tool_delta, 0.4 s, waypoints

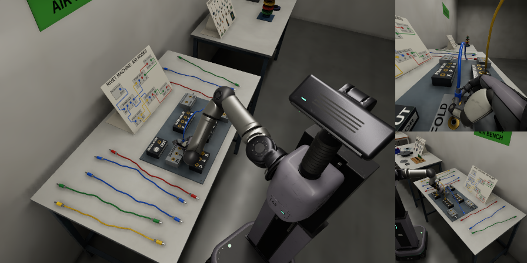R -29 1068 849, -54 68 49, 64 -5 77, 2, tips 20 28 90, 15 48 92, 5 38 53, -9 36 47. Base. Camera 1118, 3 76 65, 100 -4 0

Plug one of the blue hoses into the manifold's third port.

R500500500500499501498t500499500i500500500m500500500r500500500 B500500500
